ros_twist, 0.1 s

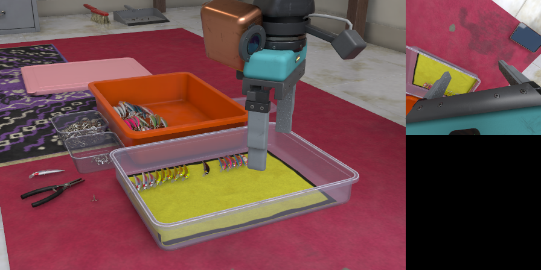R 590 377 232, 0 0 -100, 7 100 0, 110. Camera 489 926 478, 30 -87 -40, -94 -33 0

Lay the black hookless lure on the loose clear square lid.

twist: {linear: {x: 0.117, y: -0.179, z: -0.064}, angular: {x: 0.04, y: -0.05, z: -0.53}}
gripper: {position: 0.070}
